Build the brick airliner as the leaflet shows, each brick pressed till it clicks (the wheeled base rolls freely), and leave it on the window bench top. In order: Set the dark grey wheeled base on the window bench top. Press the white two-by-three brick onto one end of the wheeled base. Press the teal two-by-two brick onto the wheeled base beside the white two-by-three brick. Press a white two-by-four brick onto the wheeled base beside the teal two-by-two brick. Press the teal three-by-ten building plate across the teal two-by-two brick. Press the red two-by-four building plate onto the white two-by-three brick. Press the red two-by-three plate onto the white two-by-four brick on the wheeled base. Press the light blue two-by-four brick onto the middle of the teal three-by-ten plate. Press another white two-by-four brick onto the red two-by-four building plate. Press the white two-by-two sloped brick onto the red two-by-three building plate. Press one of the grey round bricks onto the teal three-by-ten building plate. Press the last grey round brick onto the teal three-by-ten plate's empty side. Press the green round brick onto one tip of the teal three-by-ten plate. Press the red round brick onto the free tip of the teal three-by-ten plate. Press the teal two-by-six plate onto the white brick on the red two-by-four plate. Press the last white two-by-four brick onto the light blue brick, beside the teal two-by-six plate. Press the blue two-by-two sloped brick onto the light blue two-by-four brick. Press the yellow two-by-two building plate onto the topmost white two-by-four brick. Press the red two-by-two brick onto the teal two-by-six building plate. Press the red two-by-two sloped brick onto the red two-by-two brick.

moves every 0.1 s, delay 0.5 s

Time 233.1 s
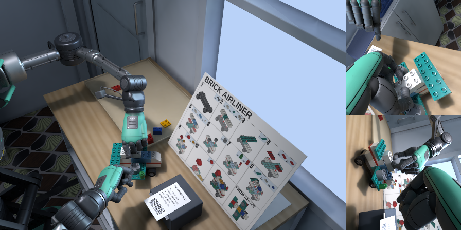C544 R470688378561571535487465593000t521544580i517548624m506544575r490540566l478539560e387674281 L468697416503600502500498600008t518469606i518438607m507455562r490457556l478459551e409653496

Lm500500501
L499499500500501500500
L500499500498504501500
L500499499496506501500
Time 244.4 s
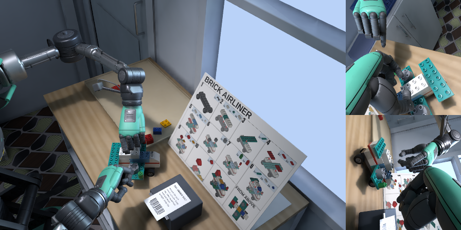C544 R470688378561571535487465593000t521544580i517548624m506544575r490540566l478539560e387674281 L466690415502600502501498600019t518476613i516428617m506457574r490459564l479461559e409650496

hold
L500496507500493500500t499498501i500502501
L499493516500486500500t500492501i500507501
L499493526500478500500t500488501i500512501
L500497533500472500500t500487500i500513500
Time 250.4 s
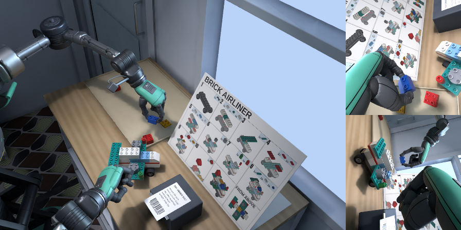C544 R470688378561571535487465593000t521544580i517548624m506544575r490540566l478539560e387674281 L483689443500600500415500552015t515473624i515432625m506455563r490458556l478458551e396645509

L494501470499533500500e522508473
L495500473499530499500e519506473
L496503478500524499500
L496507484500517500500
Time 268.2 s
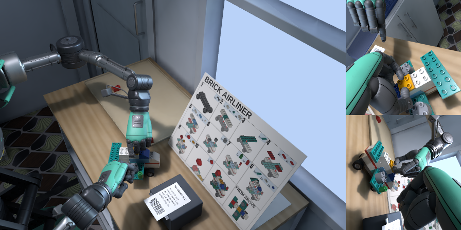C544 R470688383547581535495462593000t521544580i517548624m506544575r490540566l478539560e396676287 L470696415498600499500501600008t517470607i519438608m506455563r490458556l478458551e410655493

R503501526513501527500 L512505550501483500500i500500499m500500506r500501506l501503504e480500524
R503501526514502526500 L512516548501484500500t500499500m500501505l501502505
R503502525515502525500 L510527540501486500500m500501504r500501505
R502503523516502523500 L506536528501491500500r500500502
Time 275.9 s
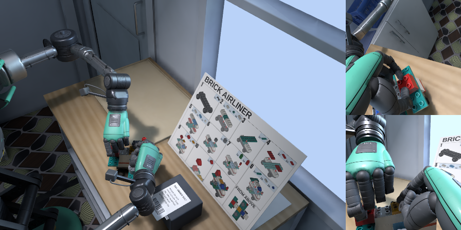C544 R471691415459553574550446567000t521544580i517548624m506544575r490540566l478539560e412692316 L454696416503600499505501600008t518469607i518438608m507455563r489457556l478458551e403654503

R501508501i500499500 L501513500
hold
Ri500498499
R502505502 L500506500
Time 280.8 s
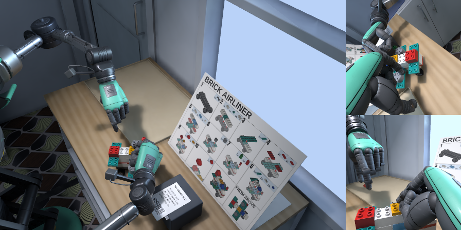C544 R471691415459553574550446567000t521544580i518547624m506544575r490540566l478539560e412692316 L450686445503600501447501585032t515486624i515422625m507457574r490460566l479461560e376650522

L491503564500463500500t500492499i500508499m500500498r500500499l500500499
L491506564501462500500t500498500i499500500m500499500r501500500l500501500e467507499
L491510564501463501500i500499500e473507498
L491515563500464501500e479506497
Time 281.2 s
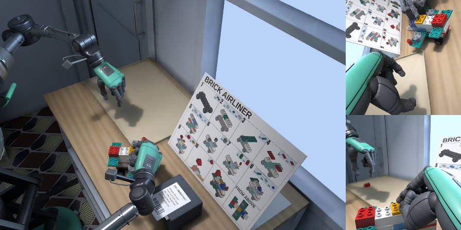C544 R470691415459553574550446567000t521544580i518547624m506544575r490540566l478539560e412691316 L446686469502600501414501551030t515485624i515424625m507457574r490460566l479461560e358652527

L492521559500466500500i500498500e483503497
L493530549501471500500r499500500
L495534537501478501500
L497533521500487501500
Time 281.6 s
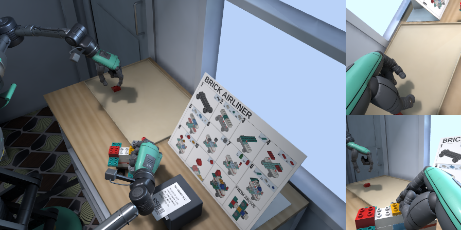C544 R470691415459553574550446567000t521544580i518547624m506544575r490540566l478539560e412692316 L442688496501600501400501499023t515480624i515427625m507457573r490460566l478461559e340654527

L499526509
L500513503501499500500
hold
hold
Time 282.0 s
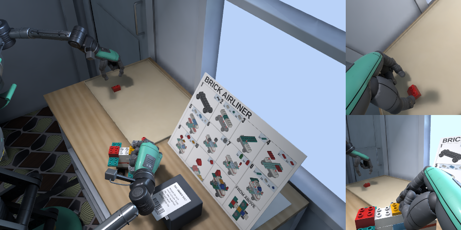C544 R470691415459553574550446567000t521544580i518547624m506544575r490540566l478539560e412692316 L438700520501600500412500453027t515482624i515424625m507456574r490460566l478461560e332656526

L500509500500499500500
L500519500500498500500
L500522500500498500500
R500500500 L500518500
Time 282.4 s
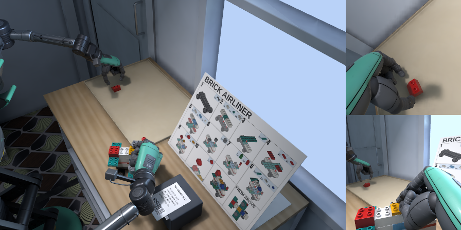C544 R470691415459553574550446567000t521544580i518547624m506544575r490540566l478539560e412692316 L438707523500600500414500448027t515482624i515424625m507456574r490460566l478461560e332656526

L500511500500499500500
hold
hold
hold
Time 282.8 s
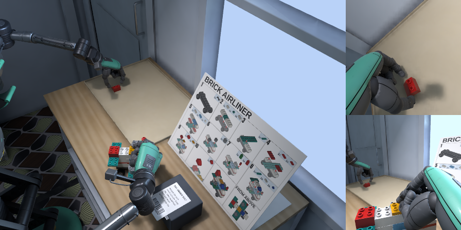C544 R470691415459553574550446567000t521544580i518547624m506544575r490540566l478539560e412692316 L438712523500600500415500447027t515482624i515424625m507456574r490460566l478461560e333655526

Lt500495500i500505500
hold
Lt500495500i500505500
Lt500496500i500505500
Lt500496500i500505500
Lt500496500i500505500
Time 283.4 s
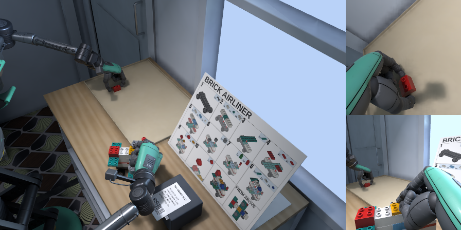C544 R471691415459553574550446567000t521544580i518547624m506544575r490540566l478539560e412692316 L438716523500600500416500446027t515482624i515424625m507456574r490460566l478461560e334655526

Lt500500499i500501500
Lt500495499i501506499m500501499r500500499l501499499
Lt501489497i502511497m500500497r500500497l501499498
Lt501485497i502514496l501499497
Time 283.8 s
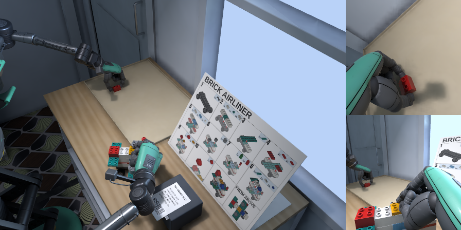C544 R471691415459553574550446567000t521544580i518547624m506544575r490540566l478539560e412692316 L438716523500600500416500446019t515477624i515430625m507456574r490460566l478461560e334655526

Lm500500497r500500497
Lt501485497i501513497m500500497r500500497l501500498
Lm500500497l500500498
Lm500500497r500500497l500500498
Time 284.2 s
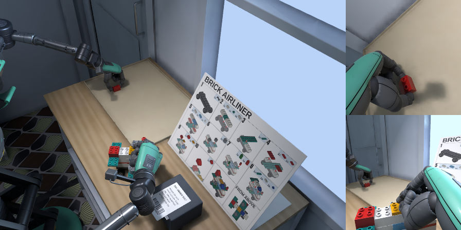C544 R471691415459553574550446567000t521544580i518547624m506544575r490540566l478539560e412692316 L438716523500600500416500446017t515476624i515432626m507456574r490460566l478461559e334655526

Lt501487497i502514496m500500497l500500498
L500499500m500500497r500499497l500499498
L500493500
L500482500m500500497r500499498l500499498
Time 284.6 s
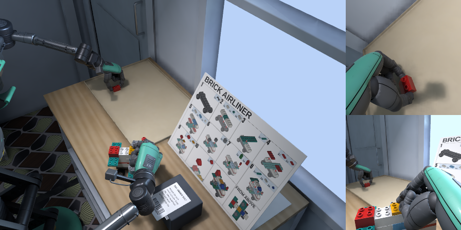C544 R471691415459553574550446567000t521544580i518547624m506544575r490540566l478539560e412692316 L438716523500600500416500446015t515474624i515433625m507456570r490460562l479460556e334655526

L500469495500503501500
L502458487500508501500m500499498r500499498l500499498e499504501
L504455474500515500500e503503500
L506458461500522500500
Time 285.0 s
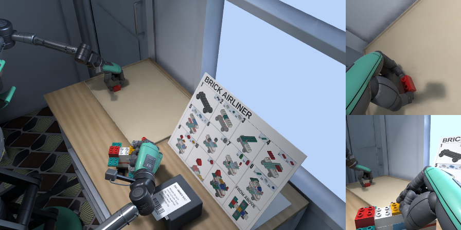C544 R471691415459553574550446567000t521544580i518547624m506544575r490540566l478539560e412692316 L438716523500600500416500446015t515474624i515433625m507456566r490460559l479460554e334655526

L506467451500528501500m500500499r500498499
L507475445499532500500
L508483441499535500500
L508488439499536500500
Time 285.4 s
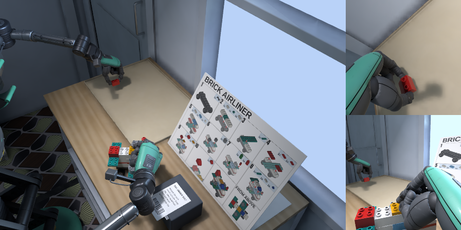C544 R471691415459553574550446567000t521544580i518547624m506544575r490540566l478539560e412691316 L439702519500600500412500452015t515474624i515433625m507455563r490459557l478459551e333656526

L508492438499536500500
L508496438499535500500
L509498438499536500500
L509499438498536500500
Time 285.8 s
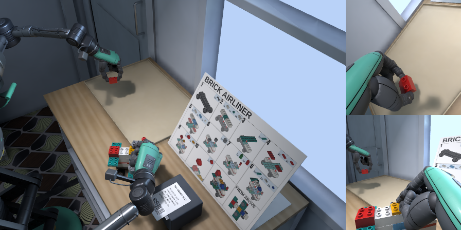C544 R471691415459553574550446567000t521544580i518547624m506544575r490540566l478539560e412691316 L442689498500600501400500492015t515474624i515433625m507455562r490457556l478458551e340654527

L508501437498536500500e549493491
L508501437499536500500
L509500438499536500500
L509500438499536500500
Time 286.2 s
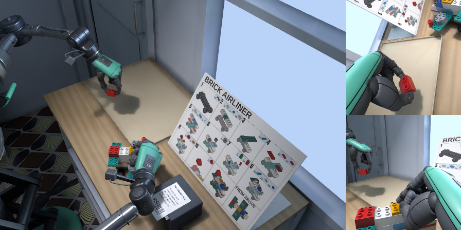C544 R470691415459553574550446567000t521544580i518547624m506544575r490540566l478539560e412691316 L445686476500600501407499537015t515474624i515433625m507455562r490457556l478458551e351653527

L508500441499534500500e555496467
L507501446499531500500
L506502456499525500500
L504508470499518500500
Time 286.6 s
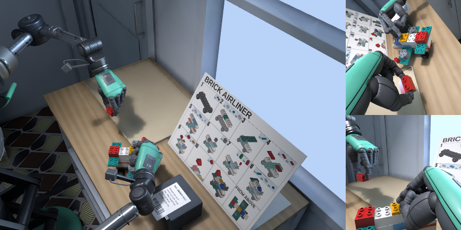C544 R471691415459553574550446567000t521544580i518547624m506544575r490540566l478539560e412692316 L449686446500600501443499582015t515474624i515433625m507455562r490457556l478458551e378649521

L502508483499510499500
hold
hold
hold
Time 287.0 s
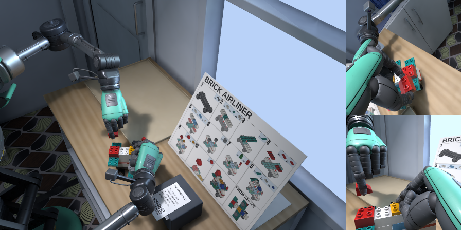C544 R471691415459553574550446567000t521544580i518547624m506544575r490540566l478539560e412691316 L452686422499600500488499599015t515474624i515433625m507455562r490457556l478458551e399649507

hold
R499499499 L500501500500501500500
L499503500500501501500
R499499499 L499503500
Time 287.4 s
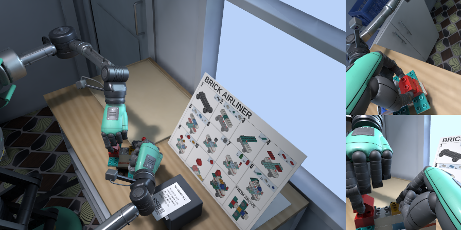C544 R471691415459553574550446567000t521544580i518547624m506544575r490540566l478539560e412691316 L453689416500600500501500600015t515474624i515433625m507455562r490457556l478458551e403650503

R499500499 L499502500
L500501500
L500501500
R500500500 L500502500
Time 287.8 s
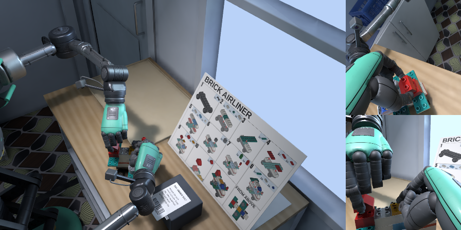C544 R470691415459553574550446567000t521544580i518547624m506544575r490540566l478539560e411691316 L453689416500600500501500600015t515474624i515433625m507455562r490457556l478458551e403651503

R500501500
L499501499
hold
R499500500 L499501500
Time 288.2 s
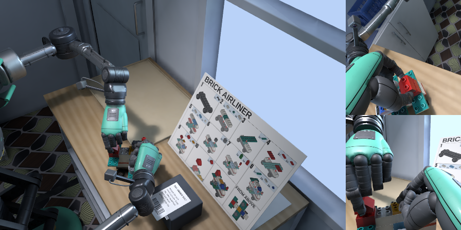C544 R470691415459553574551446567000t521544580i518547624m506544575r490540566l478539560e411691315 L453690416499600500501500600015t515474624i515433625m507455562r490457556l478458551e403651503

L500500501
R500501500 L500500501
L500500500
hold
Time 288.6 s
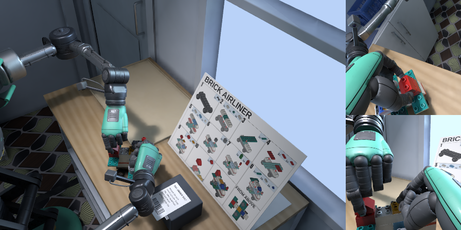C544 R470691415459553574550446567000t521544580i518547624m506544575r490540566l478539560e411692316 L453690416499600500501500600015t515474624i515433625m507455562r490457556l478458551e403651503

Lt500486496
hold
hold
R499503500 Lt501480494i504520493
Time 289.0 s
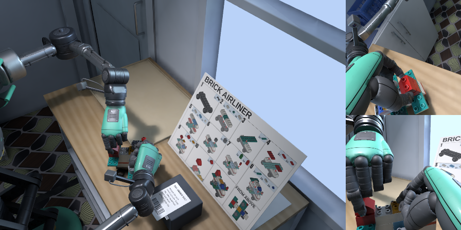C544 R470691415459553574551446567000t521544580i518547624m506544575r490540566l478539560e411692315 L453691416499600500501500600015t515474624i515433625m507455562r490457556l478458551e403652503

R499506500 L500502500t501478494i504522493
R499506500 L500504500t501477493i504523492
R500504500 L499507500
R500504500i499501500 L500510500
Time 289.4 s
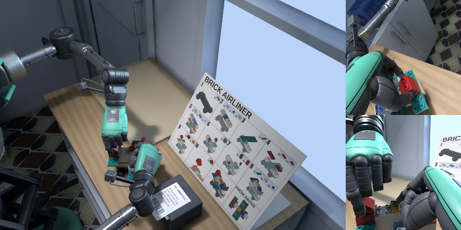C544 R470692415459553574550446567000t521544580i518547624m506544575r490540566l478539560e411692316 L453691416499600500501500600015t515474624i515433625m507455562r490457556l478458551e403652503

R501505500 L500512500
L500510500
Ri499503501
R502503500i499503501 L500504501501501501500
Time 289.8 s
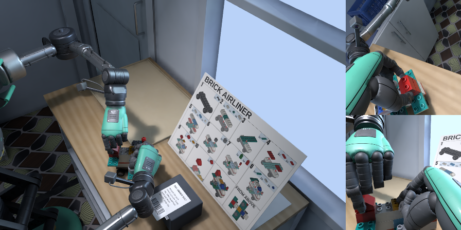C544 R470693415459553574550445567000t521544580i518547624m506544575r490540566l478539560e411692316 L453691416499600500501500600015t515474624i516433625m507455562r490457556l478458551e403652503

R502500500 L500499501
R502496501 L500499500
R501493501
R500493501
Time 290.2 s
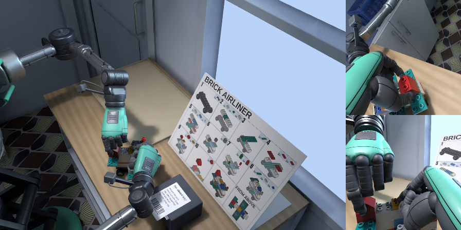C544 R470693415459553574550445567000t521544580i517547624m506544575r490540566l478539560e411693316 L453692416500600499501501600014t515474624i516434625m507455562r490457556l478458551e403653503

hold
R499499500i500499500 Lt503476493i503522493
hold
hold
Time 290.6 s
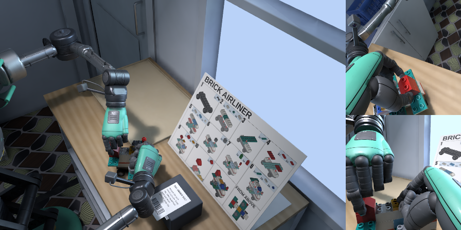C544 R470692415459553574551446567000t521544580i517548625m506544575r490540566l478539560e411692316 L453692416499600500501500600015t515474624i516434625m507455562r490457556l478458551e403652503

Ri500499500
Lt501483495i501516495
L500500500t500495499i500505499
Lt500501500i500499500e501496499
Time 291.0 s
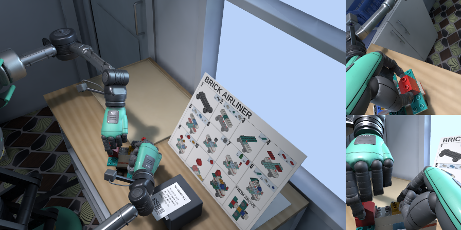C544 R470691415459553574550446567000t521544580i517549625m506544575r490540566l478539560e411692316 L453692416499600500501500600015t515474624i516434625m507455562r490457556l478458551e403652503

Lt500501500
Lt501502500i501498500
Lt500502500i500498500
Lt500506500i500494500m500501502r500501502l500501501
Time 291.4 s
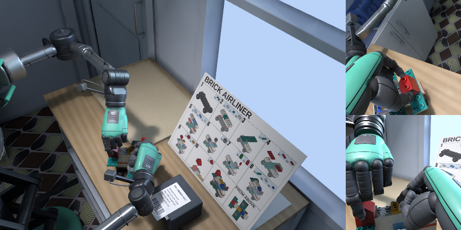C544 R470691415459553574550446567000t521544580i517547624m506544575r490540566l478539560e411692316 L453692416499600500502500600015t515474624i516433625m507455562r490457556l478458551e403652503

Lt500511500i500489500m500501506r500502504l500501504
Lt500509500i499491500m499500507r500504505l500501503
Li499494500m499499507r500502506l501501505
Lm500500506r500500504
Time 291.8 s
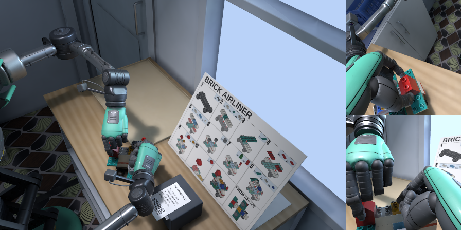C544 R470691415459553574550446567000t521544580i517547624m506544575r490540566l478539560e411692316 L453692416499600500502500600019t516477625i516431625m507455562r490457556l478458551e403651503

Lr500499503l500500503
Lm500501503r500500502l500500502
Lr500500502l500500502
R500498499500500499500 L500496500r500500502
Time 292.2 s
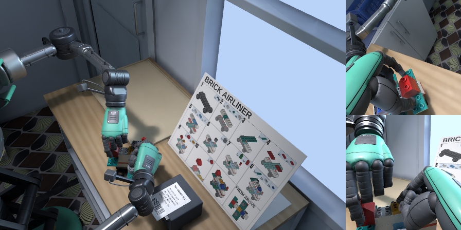C544 R470691415459553574550446567000t521544580i517547624m506544575r490540566l478539560e411692316 L453692416499600500502500600033t515486625i516421625m506456569r490460561l478460555e403651503

R500492496497500497500 L500486500
R499486492494500493500 L500474501l501501501
R497486486489500487500 L501460504
R496491480485500481500e500477476 L504454512e499482499
R495494476483499477500 L510457527e495483503
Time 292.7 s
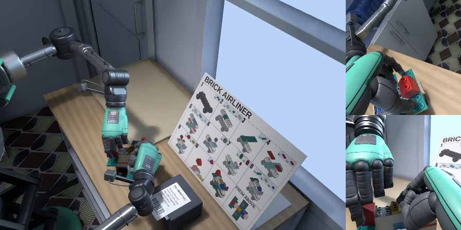C544 R470691415459553574550446567000t521544580i517547624m506544575r490540566l478539560e411692315 L453692416499600500502500600034t515487625i515420625m506457574r490460565l478460558e403651503

R494497475483499475500 L515467540
R494497475485499474500 L517482547
R494498475486499473500 L516495546
R494498474488499472500 L513504536
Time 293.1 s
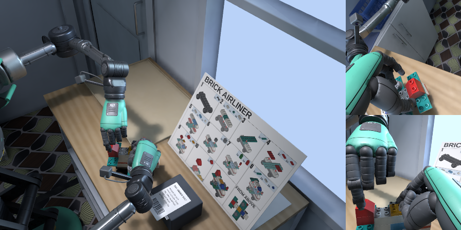C544 R470687410468567567543447573000t521544580i517547624m506544575r490540566l478539560e412685309 L453679417499600500502500600034t515487625i515420625m506457574r490459566l479461560e403646502

R494499473489499471500 L509507523
R493500473491499471500e472490471 L504505510
R493501474493499471500e469490472
R493501476495499473500 L499500500
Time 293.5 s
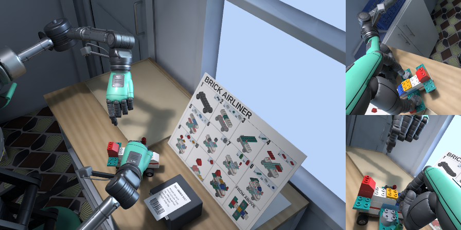C544 R469687401492586551527452584000t521544580i517547624m506544575r490540566l478539560e409679300 L458668431499600500502500600034t515487625i515420625m506457574r490459566l479461560e400644505

R494502479497499476500
R496503484498499481500 L500500500
R498504489499499487500
R499503495500500493500
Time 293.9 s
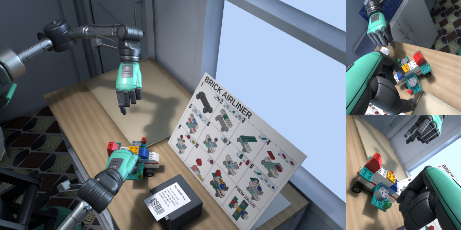C544 R468687387534587536505460592000t521544580i517547624m506544575r490540566l478539560e396674286 L462670442499600500502500600034t515487625i515420625m506457574r490459566l479461560e398646507

R500501498500500498500
R500500500
hold
hold
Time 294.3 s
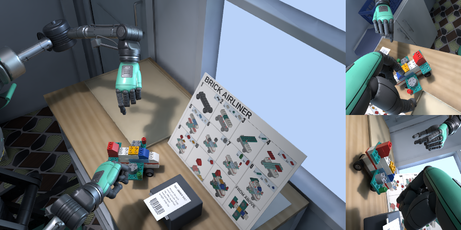C544 R467687379560573533492465593000t521544580i517547624m506544575r490540566l478539560e385671279 L462670442499600500502500600034t515487625i515420625m506457574r490459566l479461560e398646507

hold
hold
hold
hold
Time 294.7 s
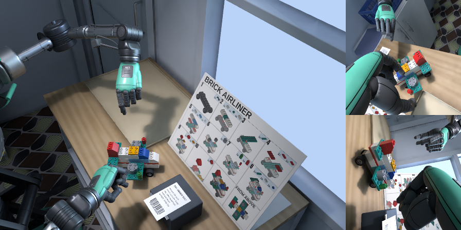C544 R467688378563571533491465593000t521544580i517547624m506544575r490540566l478539560e384671278 L462670442499600500502500600034t515487625i515420625m506457574r490459566l479461560e398646507

hold
hold
hold
hold
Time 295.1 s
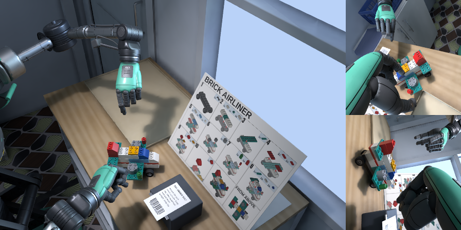C544 R467688378563571533491465593000t521544580i517547624m506544575r490540566l478539560e384671279 L462670442499600500502500600034t515487625i515420625m506457574r490459566l479461560e398646507

hold
hold
hold
hold
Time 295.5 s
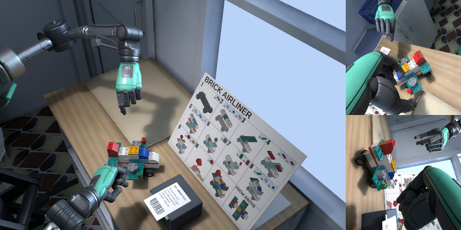C544 R467688378563571533491465593000t521544580i517547624m506544575r490540566l478539560e384671279 L462670442499600500502500600034t515487625i515420625m506457574r490459566l479461560e398646507

done
